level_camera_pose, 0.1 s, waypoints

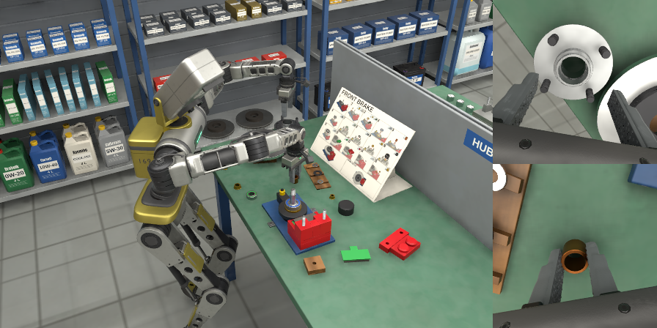R 141 1128 1480, 0 100 0, -67 0 -74, 26. L 136 1027 1856, 0 100 0, -36 0 -93, 78. Base. Camera 1149, -3 58 81, 100 5 0
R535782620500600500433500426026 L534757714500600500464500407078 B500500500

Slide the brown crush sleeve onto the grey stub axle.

R535776618500600500433500426001
